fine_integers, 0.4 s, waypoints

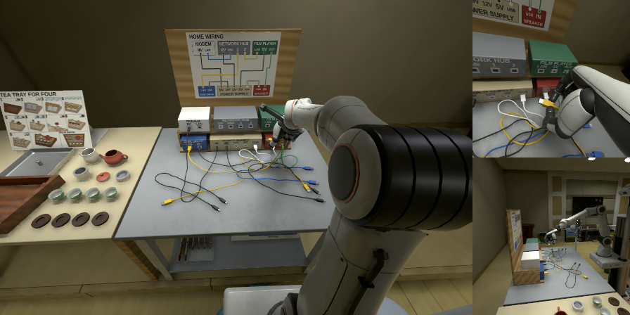R 701 -39 129, 16 27 -95, 85 -52 0, 2, tips 25 50 154, 26 82 157, 9 64 89, -14 61 79, -31 59 72. Base. Head -2 42. Camera 25 153 651, 74 -3 -67, -3 -100 0
70084,-3896,12867,-25730,-14471,-4127,158,2478,4991,15435,2612,8192,15672,944,6367,8937,-1398,6126,7923,-3110,5915,7234,0,0,0,-344,7320

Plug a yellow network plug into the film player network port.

71427,-3707,12827,-27973,-10920,-4368,0,2567,5666,15199,2720,7513,15356,943,6336,8916,-1414,6156,7865,-3049,5897,7310,-7,1,-1,-352,7319
